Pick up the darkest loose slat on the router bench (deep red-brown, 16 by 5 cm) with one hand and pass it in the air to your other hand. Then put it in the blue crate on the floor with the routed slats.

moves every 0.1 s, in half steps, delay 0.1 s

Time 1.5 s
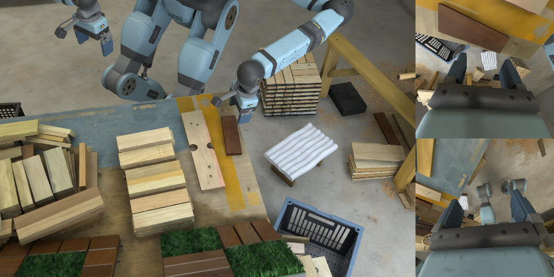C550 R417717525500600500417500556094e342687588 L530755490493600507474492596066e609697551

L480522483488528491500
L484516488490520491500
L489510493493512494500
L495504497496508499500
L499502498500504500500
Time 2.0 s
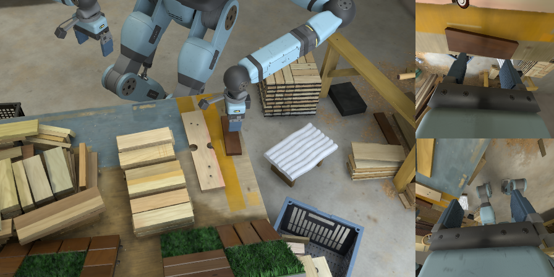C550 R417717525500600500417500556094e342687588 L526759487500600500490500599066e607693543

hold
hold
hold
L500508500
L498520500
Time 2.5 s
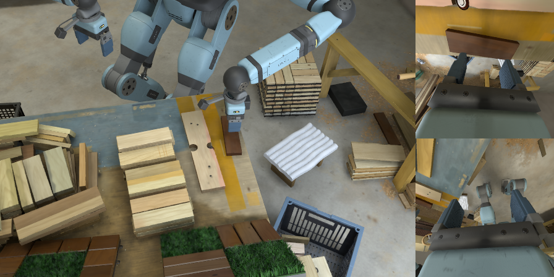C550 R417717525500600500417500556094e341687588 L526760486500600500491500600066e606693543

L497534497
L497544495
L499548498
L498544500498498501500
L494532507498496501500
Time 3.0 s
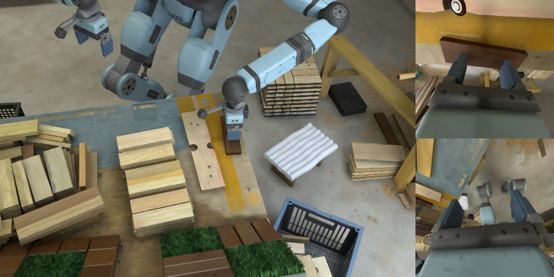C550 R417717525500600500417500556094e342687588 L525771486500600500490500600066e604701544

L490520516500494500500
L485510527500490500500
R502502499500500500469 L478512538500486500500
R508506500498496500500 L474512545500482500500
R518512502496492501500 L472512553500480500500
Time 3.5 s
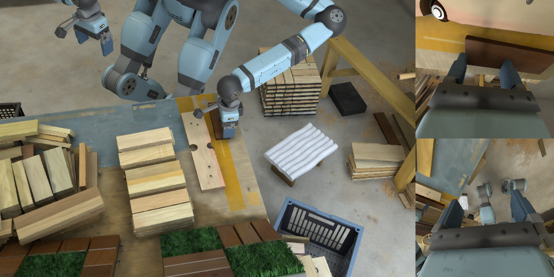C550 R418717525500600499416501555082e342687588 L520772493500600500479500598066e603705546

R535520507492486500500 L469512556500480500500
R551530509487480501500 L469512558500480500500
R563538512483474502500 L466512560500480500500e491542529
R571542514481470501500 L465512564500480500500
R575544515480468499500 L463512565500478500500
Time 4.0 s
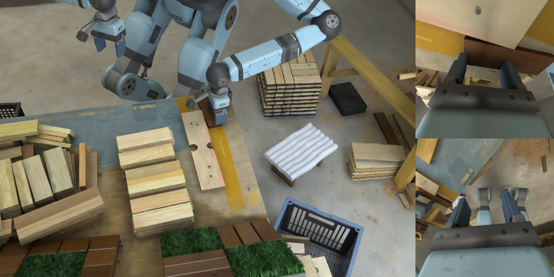C550 R430724528500599488408505539063e345690586 L513772507500600500464500593065e602711550

R575544515482468499500 L463512559500480500500
R575544515482468499500 L467510549500484500500
R575544515479470501500 L476504537500486500500
R575544515479470501500e537528491 L490488522500490500500
R577544515482468499500 L503466513502490500500
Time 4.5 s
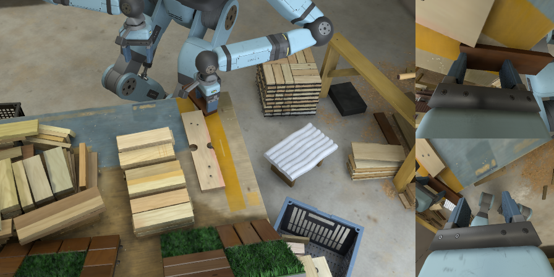C550 R451737532506595470401509509063e354695583 L505772520500600500450500586066e598720556

R578542518482468499500 L518438509504486501500
R576542519479468501500 L531420508506480501500e531460508
R576542519479470501500 L543414509508472502500e536456521
R576544517480470499500 L551410511508468500500e536464538
R576544517482468499500 L557408512510466500500e531474549
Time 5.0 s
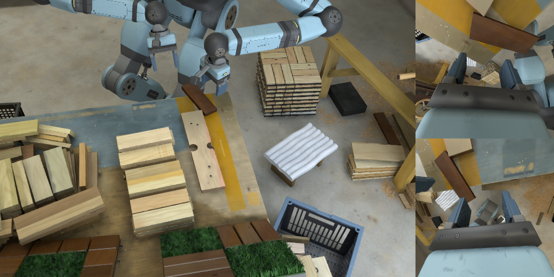C550 R474750537518587455404507474063e368702580 L514750523498600505432495573066e606711561

R574542519481468501500 L557410512510464500500e534466546
R568536517482472499500 L551418511510466500500e530464538
R556532514485478500500 L543430509508472500500e523466531
R539524510490484500500 L532450506506480500500e515480522
R525514506494490499500 L520470503504488499500
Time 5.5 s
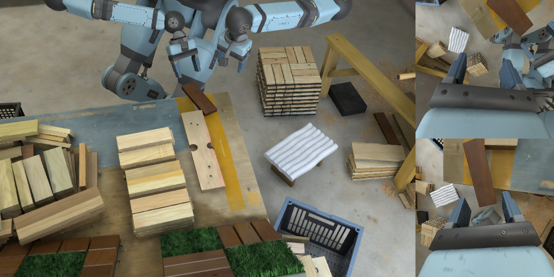C550 R491759542529580448413500451063e379706579 L526730526494599512415489551066e613703571

R512506503498494500500 L508486500502494500500
R502502500 L502496500
hold
hold
hold
R497502503501500502500
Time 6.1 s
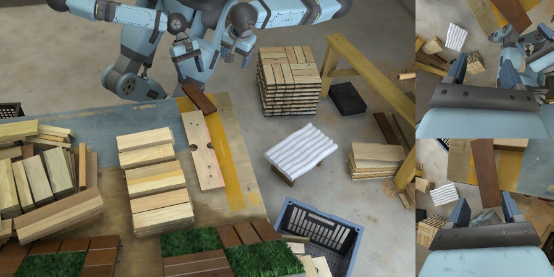C550 R492760542531580448414500449063e380706578 L527728526494599513413488549066e613704572

R492506506507500504500
R485512509513498507500
R482518508516496510500
R487526503518496511500
R493534496516498510500
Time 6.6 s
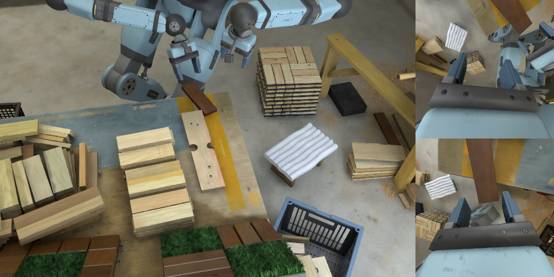C550 R489763544526586457415500448063e379704578 L527728526494599513413488549066e613704572

R501538488509498506500
R508536484503498503500
R510530484502500500500
R510524486 L500500500500500500514
R506516491 L497498497502496499500
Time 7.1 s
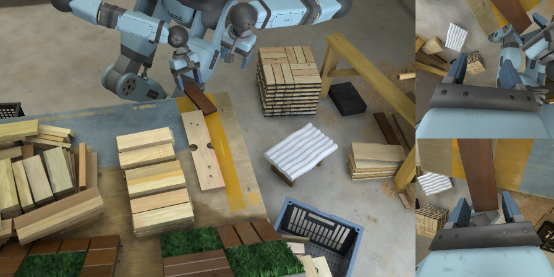C550 R490773540523590463415500447063e385706578 L527728526494599513413488549066e613704572

R503508495500500500460 L494498492506492500500
R501502496500500500460 L487496484510486500500e500470461
R500500498500500500460 L481494479515482500500e506448444
R500500500500500500460 L473492475519476499500e498448434
R500500500500500500490 L470490470521472499500e490458434
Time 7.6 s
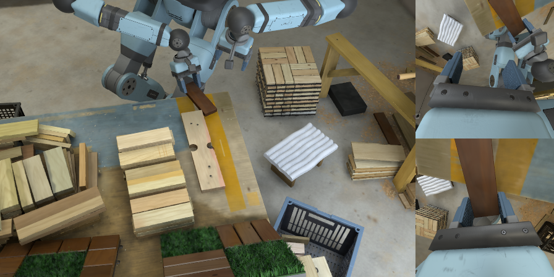C550 R491774539523590463415500447049e386707578 L523727522492597523407485534080e613695560

R500500500500500500490 L469490467521470499500
R500498500500500500490 L469490469521470499500
R500492500e496502501 L469490469523472500500
R498484500e494500500 L469490469522472501500
R495474495495498497500 L469490469520470501500
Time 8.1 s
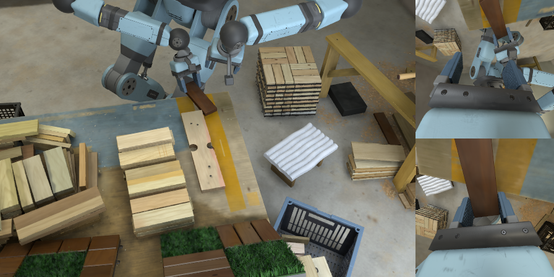C550 R491773539523590463415500447049e385707578 L514724513484590540402481503080e609683543

R489464487489498493500 L469488467521470499500
R479456476484498490500 L467488467521472499500
R473452468479496484500 L467490467521472499500
R470454462474494481500 L467490467521470499500
R467456459472492479500 L467488467523470500500
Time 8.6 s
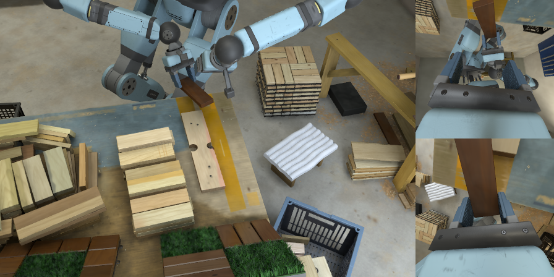C550 R485761532535580450418500443049e374703578 L506721504472581551405485472080e603663530

R465456458470492478500 L467488467523470500500e465434460
R463456458470492478500 L467490467521470499500
R465454458470492478500 L467490467521472499500
R465454458472494479500e453532538 L469488467520472501500
R470460464474494481500e466566553 L470490470518474501500
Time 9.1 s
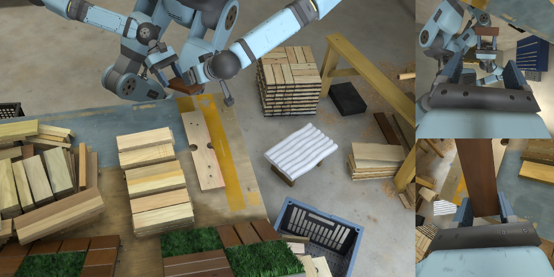C550 R477750521552558437422501437049e361704584 L498718495459571557415494447080e595650521

R474468471477494484500e481590565 L475492475515478500500
R479478478484496488500e495574554 L484494483511484499500
R487486486489500493500e500544533 L490496489508490500500
R495494495495500497500e500520515
R499498498
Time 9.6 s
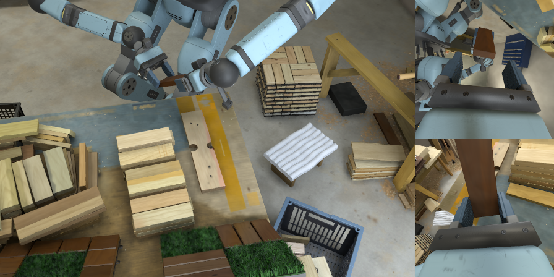C550 R471743515560541431424499435049e356720596 L492717490450564558425501434080e590645517

L500500500
hold
hold
L497504505500500500490
L491510512
L483516518498500500500
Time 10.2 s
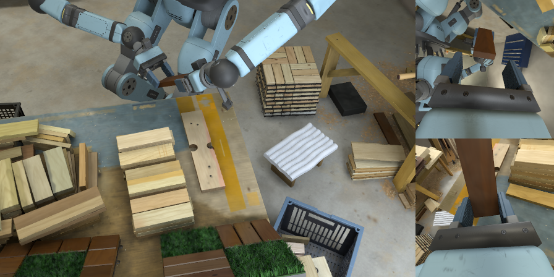C550 R471743515560541431425500434049e356721596 L492717491450564558425501434080e589645516

L480520524
L479524526
L482522522
L486516515498500501500
L492508508
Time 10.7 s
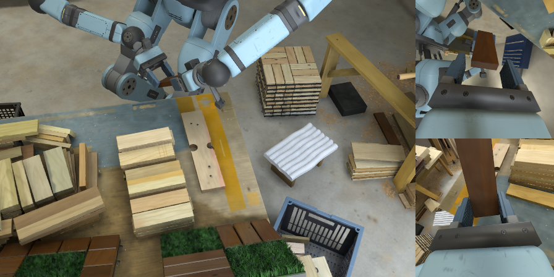C550 R471743515560541431425500434049e356721596 L487723497450565557425500434070e586644513

L497502503500500500500
L500502502
hold
L500500500500500500460
L500500500500500500460
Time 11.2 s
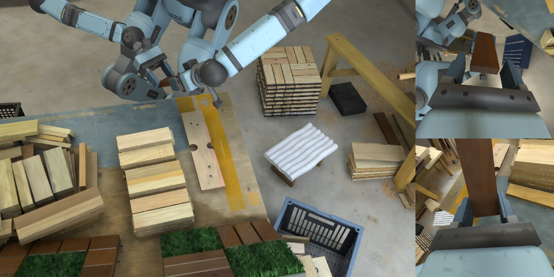C550 R471743515560541431425500434049e356721596 L486724498450565557425500434070e585644513

L500500500500500500460
L500500500500500500460
L500500500500500500490
L500500500500500500490
L500500500500500500490
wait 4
R500500500500500500519
hold
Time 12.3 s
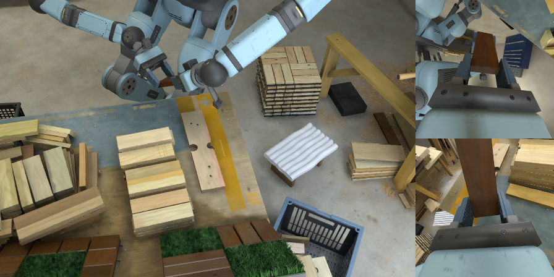C550 R471743515560541431425500434049e356721596 L486724498450565557425500434050e585644513

hold
L500498500
R497498505500500500526 L505496497
R490494514 L512494493
R477486525 L524492485499498498500
